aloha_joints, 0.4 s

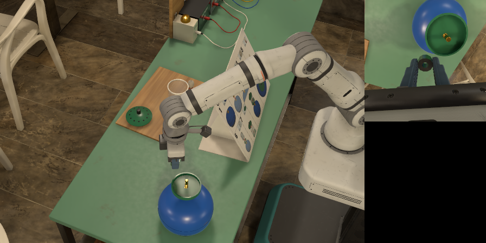R joints -41 37 74 -1 69 15, 535 414 258, 0 -1 -100, -44 90 -1, 25. Torso joints 493. Base. Camera 227 1174 1414, 23 -60 -76, -93 -37 1
[-0.720, 0.648, 1.292, -0.009, 1.203, 0.263, 0.23, 0.493, 0.000, 0.000, 0.000]

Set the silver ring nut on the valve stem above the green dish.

[-0.789, 0.619, 1.343, -0.007, 1.175, 0.265, 0.15, 0.493, 0.000, 0.000, 0.000]
